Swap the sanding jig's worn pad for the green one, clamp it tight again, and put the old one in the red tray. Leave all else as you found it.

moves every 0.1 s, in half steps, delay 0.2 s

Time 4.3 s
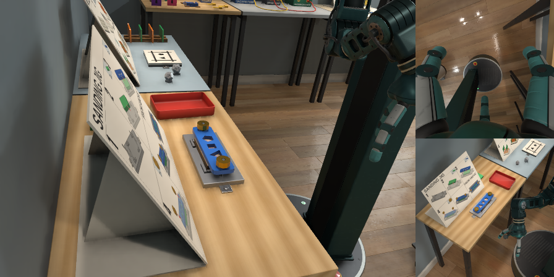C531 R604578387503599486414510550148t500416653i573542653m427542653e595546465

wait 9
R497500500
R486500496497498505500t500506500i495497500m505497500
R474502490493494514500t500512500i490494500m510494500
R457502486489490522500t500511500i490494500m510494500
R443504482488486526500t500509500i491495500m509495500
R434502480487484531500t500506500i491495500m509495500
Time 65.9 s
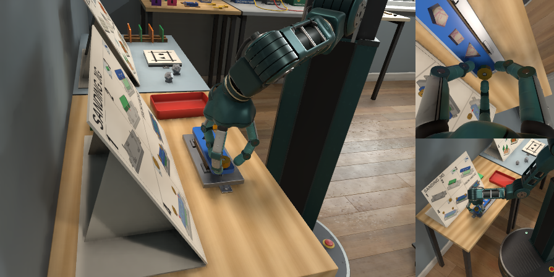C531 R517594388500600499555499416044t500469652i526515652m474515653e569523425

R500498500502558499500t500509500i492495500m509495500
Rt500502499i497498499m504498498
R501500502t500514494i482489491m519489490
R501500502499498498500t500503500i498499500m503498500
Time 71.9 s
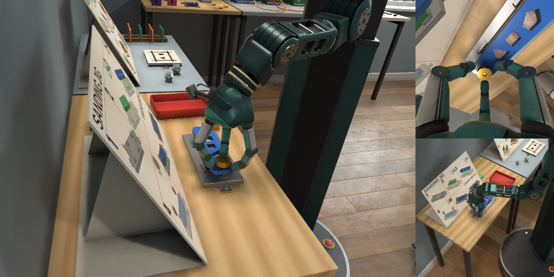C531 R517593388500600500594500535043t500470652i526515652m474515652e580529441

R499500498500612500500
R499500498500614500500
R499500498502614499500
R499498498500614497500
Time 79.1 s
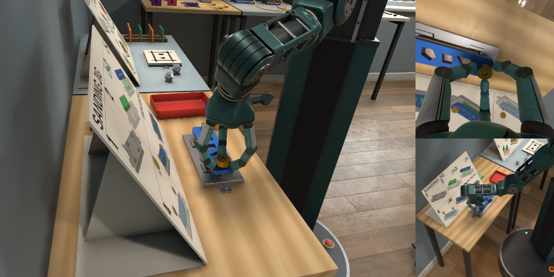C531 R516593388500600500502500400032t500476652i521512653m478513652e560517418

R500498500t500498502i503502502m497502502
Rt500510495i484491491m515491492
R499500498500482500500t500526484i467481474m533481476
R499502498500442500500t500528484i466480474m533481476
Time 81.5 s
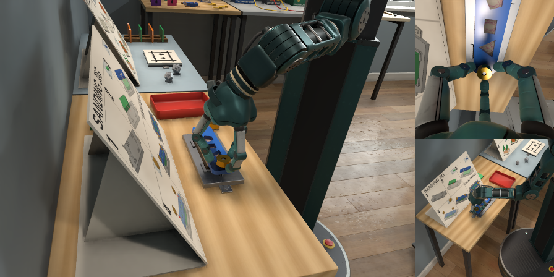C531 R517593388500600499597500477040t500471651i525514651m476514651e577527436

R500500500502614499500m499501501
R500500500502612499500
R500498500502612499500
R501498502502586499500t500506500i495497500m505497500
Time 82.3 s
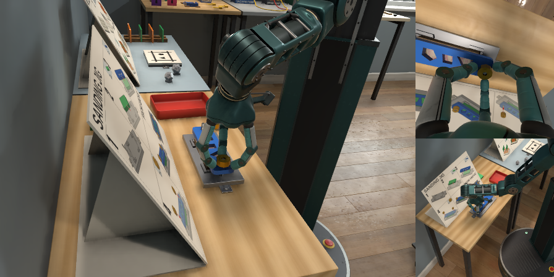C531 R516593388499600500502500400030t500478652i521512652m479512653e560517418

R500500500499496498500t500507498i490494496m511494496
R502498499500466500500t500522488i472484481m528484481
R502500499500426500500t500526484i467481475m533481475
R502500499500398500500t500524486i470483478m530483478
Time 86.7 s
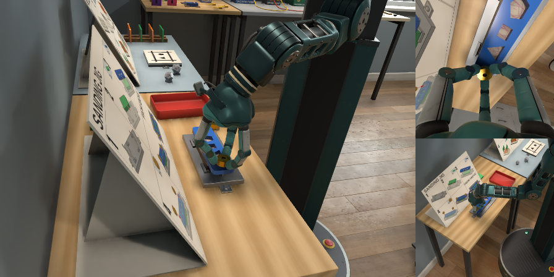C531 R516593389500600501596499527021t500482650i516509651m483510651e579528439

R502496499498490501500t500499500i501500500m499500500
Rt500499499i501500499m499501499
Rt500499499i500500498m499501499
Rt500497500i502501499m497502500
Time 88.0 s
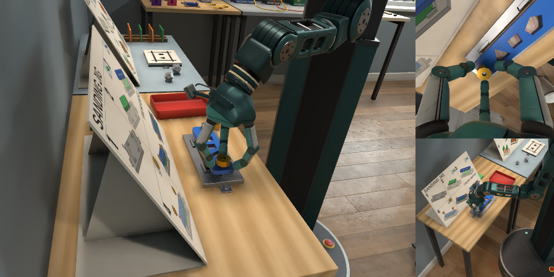C531 R517593389500600500587500549043t500470652i526515652m474515653e581529442

R500500497500598500500
R499500498500606500500
R499500498501612502500
R499500498500614500500
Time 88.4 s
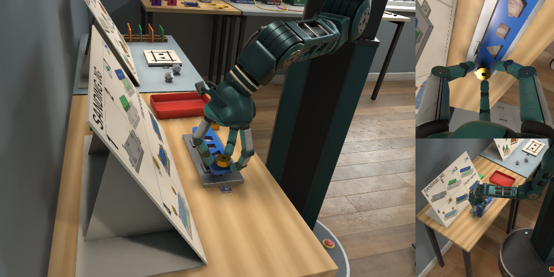C531 R517593389501600500600499507044t500470652i526515652m474515653e579528438

R499500498502614499500
R499500498502614499500
R499498498502614499500
R500498500500614497500m501499499
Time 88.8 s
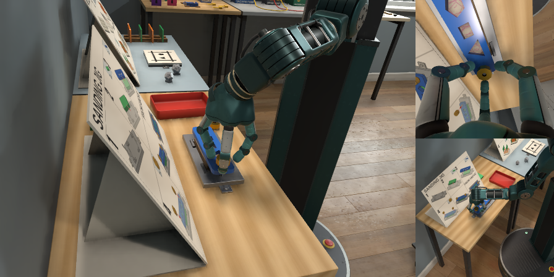C531 R517593388500600499574500433044t500470652i526515652m474515653e571524428

R500498500500586497500t500506500i496497500m506497499
R501500502502544499500t500511500i491495500m509495500
Rt500506498i493496498m507496498
Rt500519491i476486487m524486487
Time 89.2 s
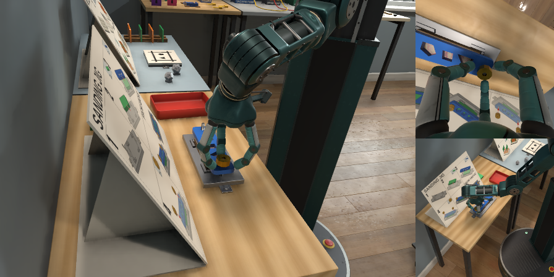C531 R517593388500600500508500400041t500471652i526515652m475514652e561518419

R502498499499498498500t500503500i498499500m499500500
R500498500499496498500t500504499i495497498m508495497
R502498499500468500500t500519490i476486485m527485483
R502500499500426500500t500533478i461478466m541476464
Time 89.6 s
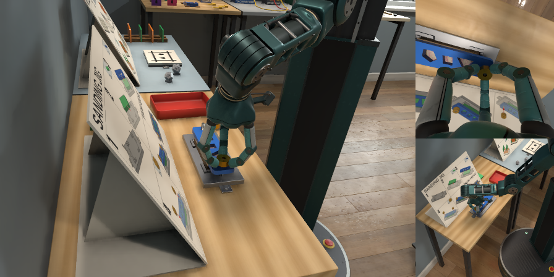C531 R517593389500600500502500400024t500480651i517510650m482511651e560517418

R502500499500396500500t500526484i467481474m534480473
R503498500498388501500
R504498499498386501500t500527483i464480471m535480470
R504498499501386502500t500530480i462478466m538478465
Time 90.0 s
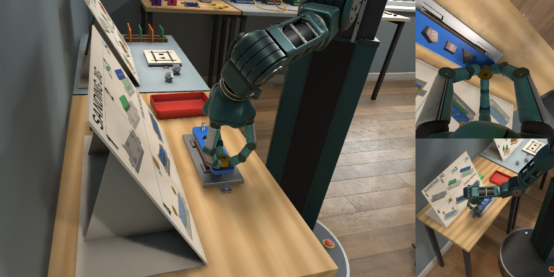C531 R516593388501600500545500411021t500482650i517510650m484509651e566521422

R503498500500386503500
R504498502498386501500m538478466
R504498502498390501500
R504498502498396501500
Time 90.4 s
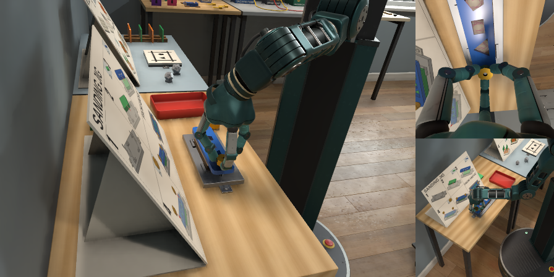C531 R516593388501600500596499471021t500482650i517510650m484509651e575527433

R503496503498416501500t500520489i474485482m526485482
R503496503498450501500t500503499i495497498m505497498
Rt500499500i501500500m499500500
Rt500499500
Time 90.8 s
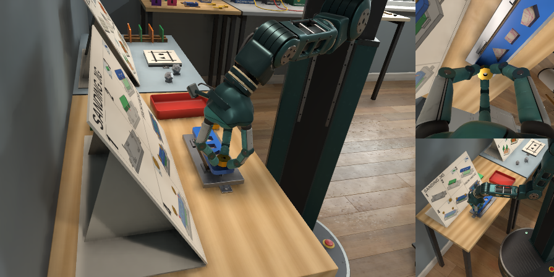C531 R516593388501600501591499541021t500482650i517510650m484509651e580529441

R501500502500518500500t500499499i501501499m499500499
R501500502500554500500t500499499i501501499m499501499
R501500502500584500500t500494500i506503501m494504500
R502500499500600500500t500492501i506504502m493504501
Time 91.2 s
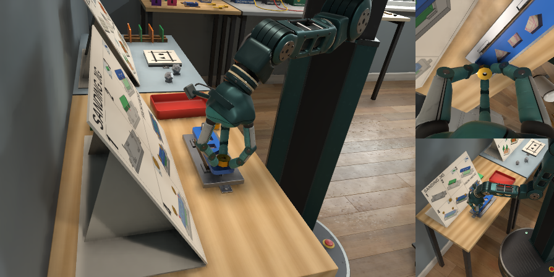C531 R517593388500600500589500545027t500478651i519511651m481511651e580529442

R500500497500608500500
R497500497500612500500t500497501i503502501
R497500497500614500500
R499498498502614499500
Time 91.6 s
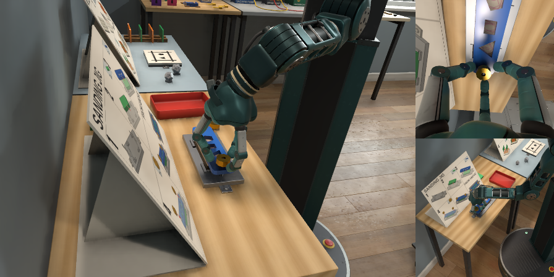C531 R517593389500600500598500479041t500470651i524514652m475514652e577527435

R500500500502612499500
R499500498502612499500
R500500500500606497500t500502500i498499500m501499500
R500498500500570497500t500507500i493496500m506496500
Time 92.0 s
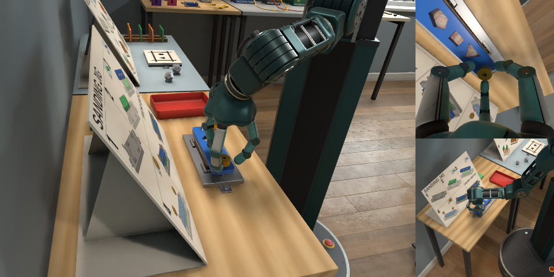C531 R517593389499600500552500414043t500470652i526515652m474515652e567522424

R500498500500530500500t500506500i496498500m504498500
R502498499500506500500t500510497i487492495m513493495
R502500499t500501500i499499500m501500500
R500500500499496498500t500502501m499501501
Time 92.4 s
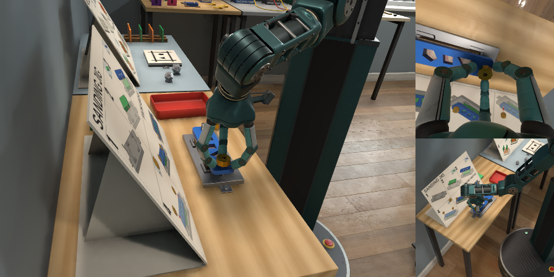C531 R517593389500600500502500400033t500475652i521512652m478513652e560517418

R500500500500488500500t500506498i490494496m509495496
R500500500500452500500t500523488i471483480m529483481
R500500500500412500500t500532479i460477466m539477467
R500498500500392500500t500526484i467481474m532481476
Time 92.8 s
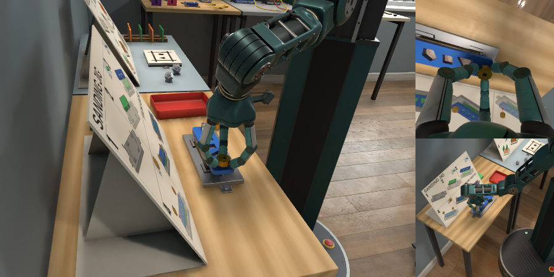C531 R517593388500600500505500400026t500479652i519511652m481511651e560518418

R500498500498388501500t500528483i466480472m533481474
R500498500498386501500t500531480i463478468m537479470
R500498500498388501500t500534476i460477462m539477464
R500500500498388501500t500534477i460477463
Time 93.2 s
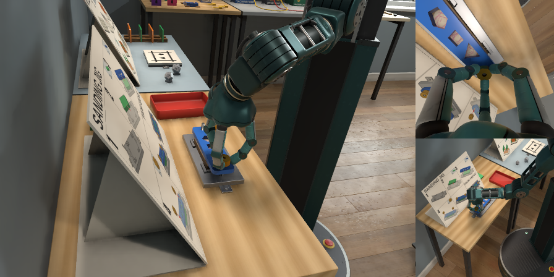C531 R517593388501600500568499427022t500481651i516509651m483510650e570523426

R500500500500390503500m539477465
R500498500500394503500t500533477i461477464
R500498500498400501500m538478466
R500498500498428501500
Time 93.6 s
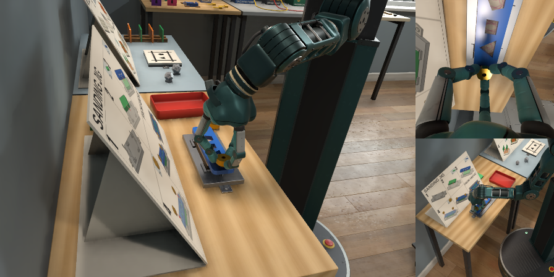C531 R517593388501600500600499499021t500481651i516509650m484509650e578528437

R500500500498466501500
R500498500500490500500
R500492500
R500492500
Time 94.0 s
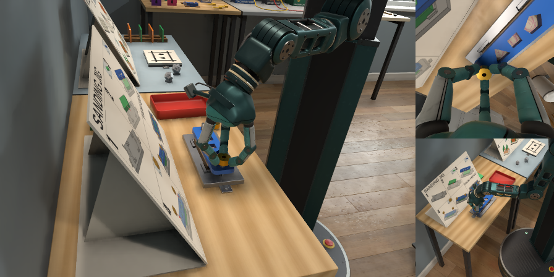C531 R517593388500600500587500549021t500481650i516509650m484509650e580529442

hold
hold
hold
hold
R499498498
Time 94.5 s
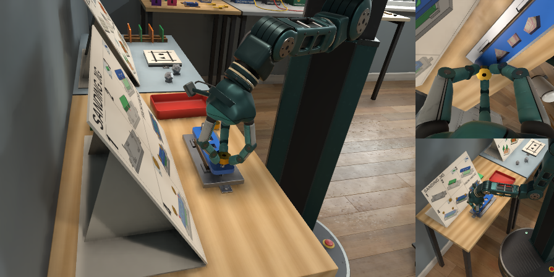C531 R517592388500600500587500549021t500481650i516509650m484509650e580529442

Ri461476464m538477466
Ri461476464m538477466
Ri461476464m538477466
Ri462476464m538477466
Ri462476464m538477466
R500484497500502500500i462476464m538477466
R501466494500504500500i462476464m538477466
R503464482500512500500i462476464m538477466
R506474469500524500500i462476464m538477466
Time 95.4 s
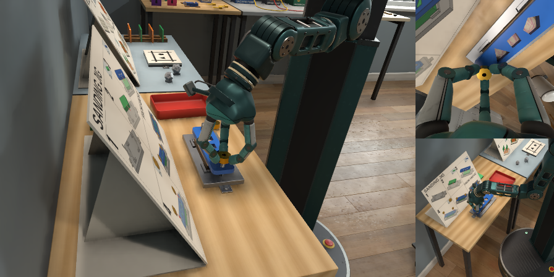C531 R517591388500600500587500549021t500481650i516509650m484509650e580529442

R507486458500534500500i462476464m538477466
R506496454500538500500i462476464m537476466
R507506452500538500500i462475464m537476466
R507512452500538500500i462475464m537476466
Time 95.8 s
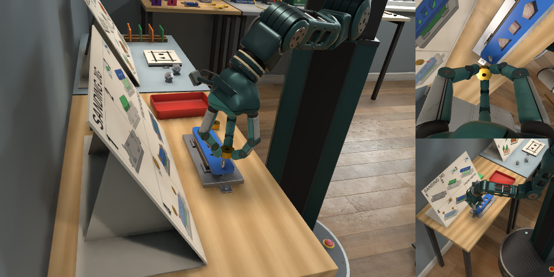C531 R517585382500600500594500535021t500481650i516509650m484509650e578528438

R509524454500538500500i462475464m537476466
R508538457500536500500i462475464m537476466
R506556466500526500500i462475464m537476466
R503568479500516500500t500531480i465477469m535478471
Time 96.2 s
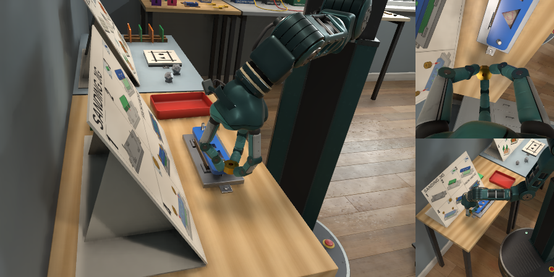C531 R519587373500600500600500508021t500481650i516509650m484509650e574525428

R502562493t500515493i482488489m518489490
R502542499t500499500i499500500m501500500
R500522500t500499500i501500500m499500500
Rt500499500i501500500
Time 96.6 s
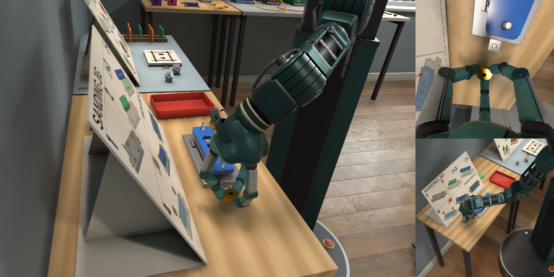C531 R520600368500600500600500494022t500481651i516509651m483510650e571522420

Rt500499499i501500499m499501499
R500502500500502500500t500497499i502501499m498501499
Rt500492501i507504501m493504501
R500500500t500492502i508504502m493504502
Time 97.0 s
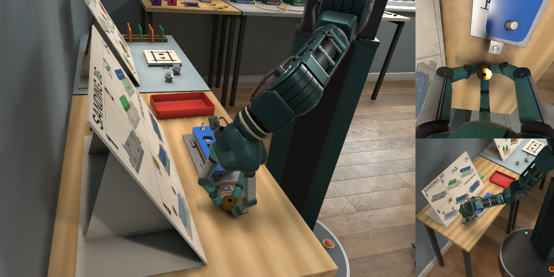C531 R520603368500600500600500495027t500478651i519511651m481511651e570521419

Rt500496502i505503502m496503502
R501484502t500494501i507504501m494504501
R501466502t500489500i510506500m490506500
R500448503499498498500t500484500i514508500m486508500
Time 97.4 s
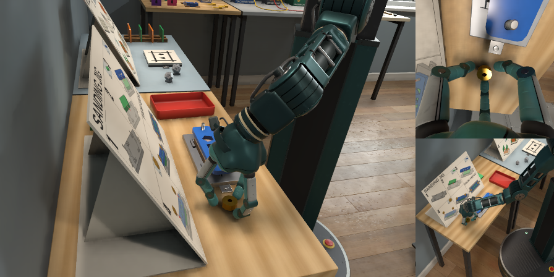C531 R520603368500600500600500494042t500470652i525515652m475514652e570521419

R499440508t500484500i514508500m485508500
R495440522500494500500
R495450538501492502500
R495464551502488499500
